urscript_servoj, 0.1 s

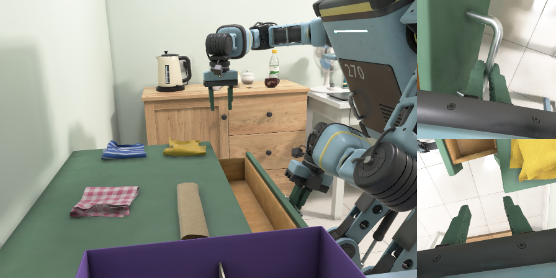R joints 110 60 -88 114 86 -88 -37, 456 -295 912, 0 0 -100, 100 1 0, 50. L joints 65 25 -96 121 12 -94 8, 318 61 694, 41 1 -91, -91 -2 -41, 10. Torso joints 417. Base. Camera 632 909 1153, -10 -95 -28, -99 12 -4
servoj([1.9200, 1.0519, -1.5438, 1.9928, 1.5073, -1.5380, -0.6379]) # right
rq_move(140) # right
servoj([1.1260, 0.4398, -1.6803, 2.1040, 0.2065, -1.6490, 0.1356]) # left
rq_move(232) # left
set_torso([0.417])
set_base([0.000, 0.000, 0.0000])

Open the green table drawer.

servoj([1.9203, 1.0526, -1.5437, 1.9947, 1.5071, -1.5383, -0.6366]) # right
servoj([1.0919, 0.4361, -1.6769, 2.1428, 0.2803, -1.6873, 0.1380]) # left
rq_move(255) # left
set_base([0.000, 0.000, -0.0001])
